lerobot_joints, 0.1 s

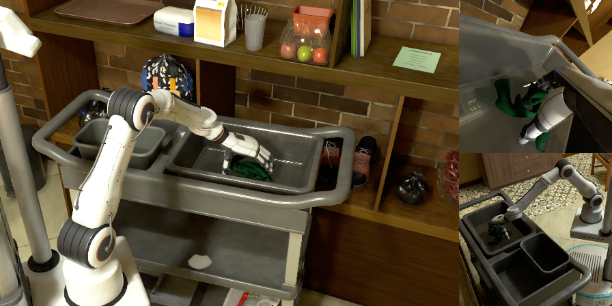R joints -38 33 94 -71 45 83, 680 344 848, 12 -3 -99, 97 -22 12, 136, tips 21 -16 175, 30 149 177, 6 149 178, -18 150 173, -40 147 146. Torso joints 440. Camera 1 -1003 1933, 34 76 -56, 92 -40 2
{"j1.pos": -38.2, "j2.pos": 33.0, "j3.pos": 93.7, "j4.pos": -71.4, "j5.pos": 44.9, "j6.pos": 83.0, "grip.pos": 100, "thumb_x.pos": 21.3, "thumb_y.pos": -15.6, "thumb_z.pos": 175.2, "index_x.pos": 29.9, "index_y.pos": 148.5, "index_z.pos": 176.9, "middle_x.pos": 5.7, "middle_y.pos": 149.2, "middle_z.pos": 177.9, "ring_x.pos": -17.8, "ring_y.pos": 149.8, "ring_z.pos": 172.7, "little_x.pos": -39.9, "little_y.pos": 147.1, "little_z.pos": 145.8, "t1.pos": 439.8}

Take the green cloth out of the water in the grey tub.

{"j1.pos": -38.3, "j2.pos": 33.5, "j3.pos": 93.8, "j4.pos": -72.1, "j5.pos": 44.5, "j6.pos": 84.1, "grip.pos": 100, "thumb_x.pos": 21.2, "thumb_y.pos": -15.5, "thumb_z.pos": 175.3, "index_x.pos": 29.9, "index_y.pos": 148.4, "index_z.pos": 177.0, "middle_x.pos": 5.6, "middle_y.pos": 149.1, "middle_z.pos": 178.0, "ring_x.pos": -17.8, "ring_y.pos": 149.7, "ring_z.pos": 172.7, "little_x.pos": -39.9, "little_y.pos": 147.0, "little_z.pos": 145.9, "t1.pos": 439.8}
